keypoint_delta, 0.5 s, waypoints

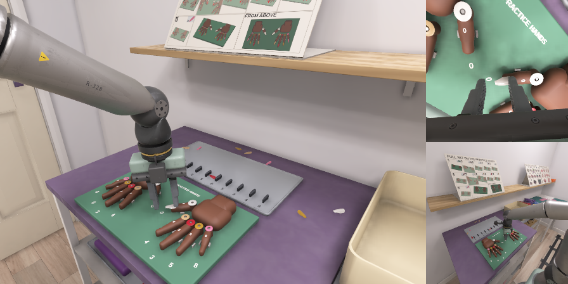R -115 370 482, 5 100 -2, 99 -5 11, 33. Base. Camera 414, -1 42 91, 100 2 0

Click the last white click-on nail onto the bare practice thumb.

R500494500504500500495501499 B500499500
